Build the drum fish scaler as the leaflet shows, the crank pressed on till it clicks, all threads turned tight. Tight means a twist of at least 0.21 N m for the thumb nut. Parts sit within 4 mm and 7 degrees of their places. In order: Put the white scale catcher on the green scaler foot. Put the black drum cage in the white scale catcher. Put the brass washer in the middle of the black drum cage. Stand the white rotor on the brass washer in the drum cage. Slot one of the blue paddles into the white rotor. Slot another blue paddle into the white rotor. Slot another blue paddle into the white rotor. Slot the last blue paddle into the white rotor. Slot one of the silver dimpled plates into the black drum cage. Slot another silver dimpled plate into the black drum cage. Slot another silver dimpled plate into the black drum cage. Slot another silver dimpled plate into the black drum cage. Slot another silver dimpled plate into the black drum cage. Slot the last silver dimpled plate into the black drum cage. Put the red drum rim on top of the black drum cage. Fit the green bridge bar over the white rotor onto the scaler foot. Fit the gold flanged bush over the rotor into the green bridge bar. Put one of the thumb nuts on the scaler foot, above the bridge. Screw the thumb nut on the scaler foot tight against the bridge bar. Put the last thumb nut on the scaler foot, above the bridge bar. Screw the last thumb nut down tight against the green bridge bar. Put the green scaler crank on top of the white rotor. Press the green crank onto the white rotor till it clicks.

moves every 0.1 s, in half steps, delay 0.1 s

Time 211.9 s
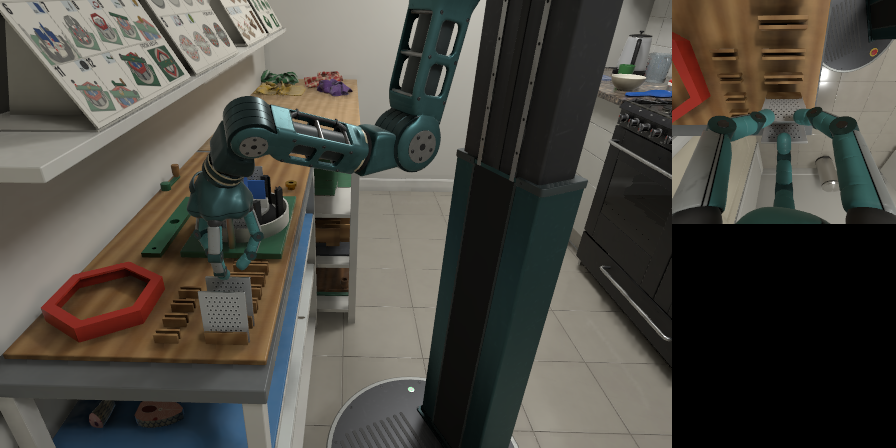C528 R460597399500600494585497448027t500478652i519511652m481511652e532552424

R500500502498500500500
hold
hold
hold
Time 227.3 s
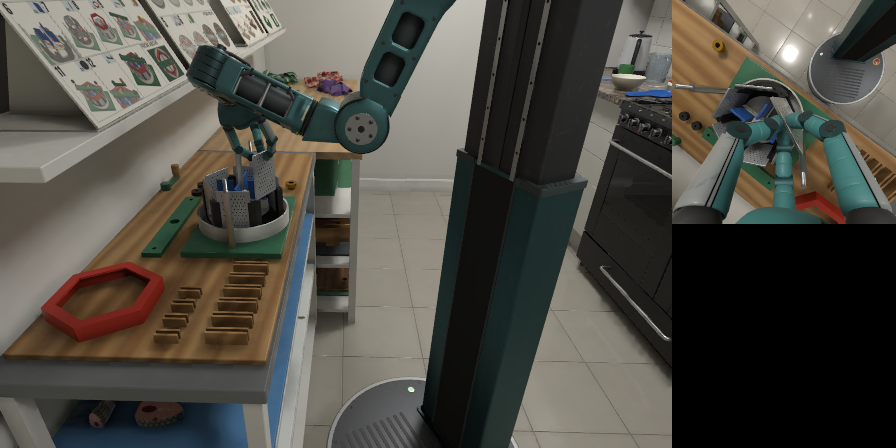C528 R464576475524592532506531405000t500494651i510506652m494503652e515547434

hold
hold
hold
hold
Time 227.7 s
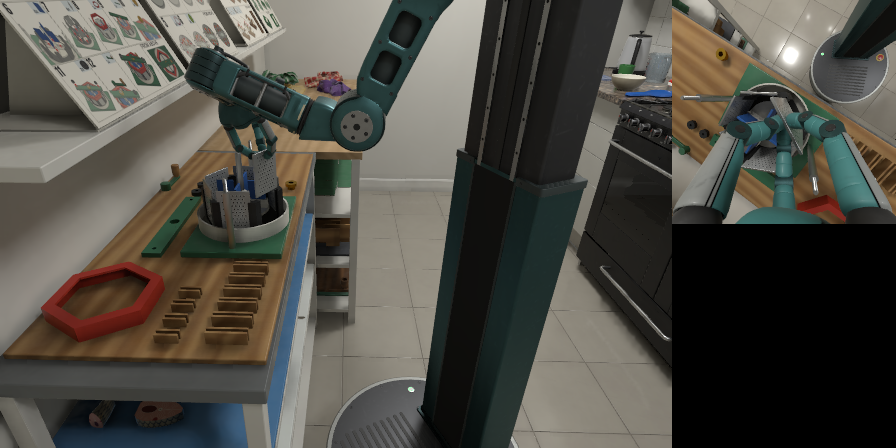C528 R464576477524591533502533406000t500494651i510506652m494503652e513547435

R500502500500502498500t500520487i475485482
R498504500
R498504500500502498500
R500504500t500519488
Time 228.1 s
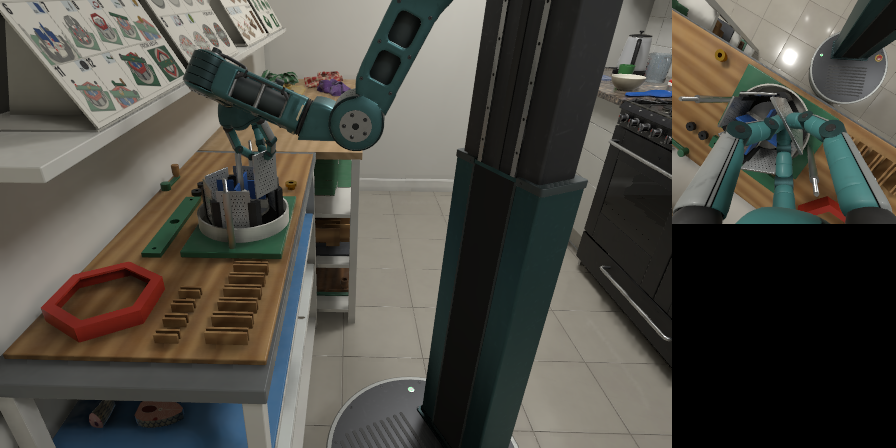C528 R464576477526591533502533406000t500494651i510506652m494503652e513546435

R500506500
R500508500
R500510500
R500510500
